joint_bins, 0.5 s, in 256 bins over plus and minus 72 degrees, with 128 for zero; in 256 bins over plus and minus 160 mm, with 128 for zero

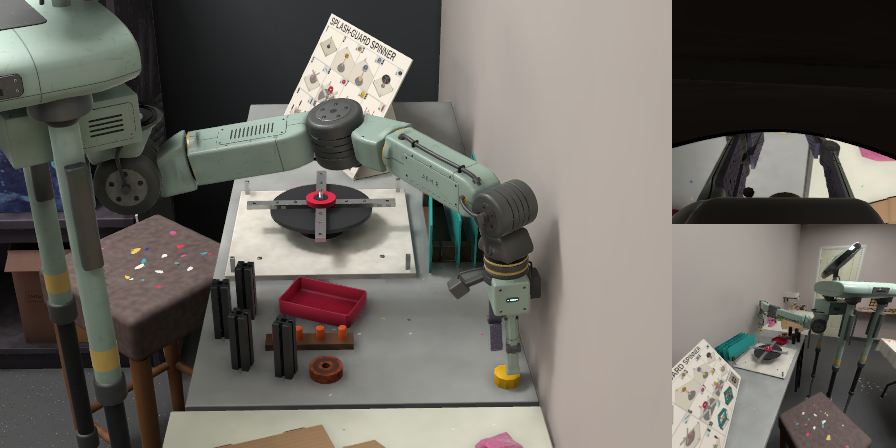R joints 25 101 98 62 -99 -86 -58, 614 -545 47, 8 -4 -100, -46 -89 0, 53. Torso joints 618. Base. Camera -196 -1456 908, 43 77 -47, 87 -50 -2

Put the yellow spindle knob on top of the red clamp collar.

128 123 129 130 132 131 127 112 128 128 128 128
